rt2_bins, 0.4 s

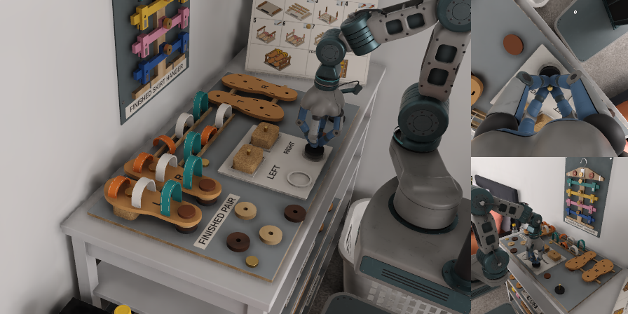R 369 -111 68, 0 0 -100, -8 100 0, 5, tips 0 -11 157, 12 0 156, 0 13 157, -12 0 156. Base. Camera 37 1078 876, 34 -73 -59, -88 -47 6

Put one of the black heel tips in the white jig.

0 129 128 119 128 128 128 255 128 127 128 128 128 128 128 129 128 128 128 128 128 128 128
